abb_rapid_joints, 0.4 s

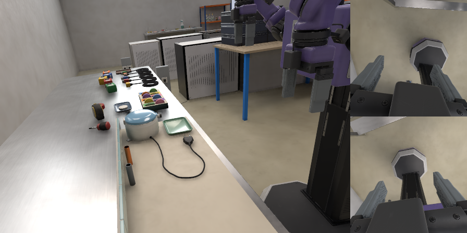R joints 143 28 71 112 105 101 -138, 350 -44 273, 1 0 -100, 0 -100 0, 94. L joints 170 -19 -26 127 44 -64 -23, 369 343 176, 1 0 -100, 0 -100 0, 94. Torso joints 735. Base. Camera 706 798 379, -7 -91 -41, -99 12 -10
T_ROB_R: MoveAbsJ [143.3,28.3,71.4,111.8,104.9,101.1,-138.2], vmax, fine, tool0;
T_ROB_R: g_MoveTo 94.0;
T_ROB_L: MoveAbsJ [169.7,-18.7,-26.4,127.0,43.8,-64.1,-23.0], vmax, fine, tool0;
T_ROB_L: g_MoveTo 94.0;
Set_torso [735.0];
Set_base [0.0,0.0,0.0];

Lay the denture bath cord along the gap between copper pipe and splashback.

Set_base [93.0,-0.1,-0.1];
